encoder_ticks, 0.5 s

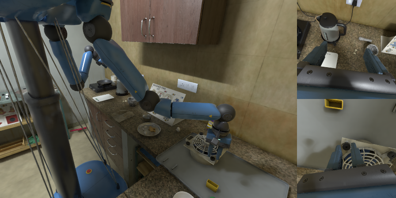R joints 65 33 62 0 -95 -78, 308 -712 840, 0 0 -100, -22 98 0, 25. L joints 28 10 134 27 -104 158, 513 338 1087, 70 -12 -71, -16 -99 0, 94. Torso joints 696. Base. Camera -283 -775 1326, 73 57 -39, 63 -78 3
2791,2418,2756,2048,971,1160,25,2370,2160,3577,2351,863,3851,94,696,0,0,2048

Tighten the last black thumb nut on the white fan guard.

2791,2422,2725,2049,997,707,25,2370,2160,3577,2351,863,3851,94,696,0,0,2048
